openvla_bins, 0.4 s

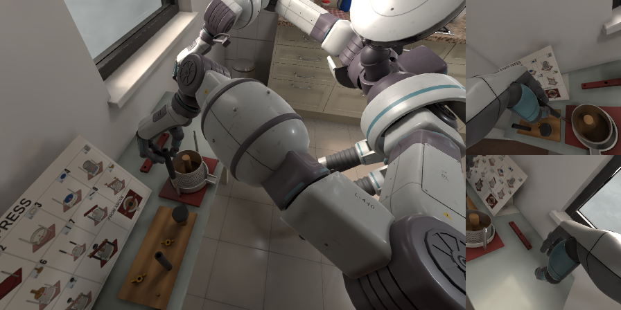R -154 -274 845, -2 64 77, -97 17 -18, 42, tips 21 27 153, 29 89 154, 5 89 155. L -185 -5 597, -4 66 75, 97 -17 20, 9, tips 22 -41 153, 30 -70 154, 6 -72 154. Base. Camera 715, 2 -64 -77

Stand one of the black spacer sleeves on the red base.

128 128 128 128 128 128 90 128 128 128 128 128 128 128 128 128 128 142 145 128 128 128 0 128 128 128 128 128 128 128 128 128 128 128 128
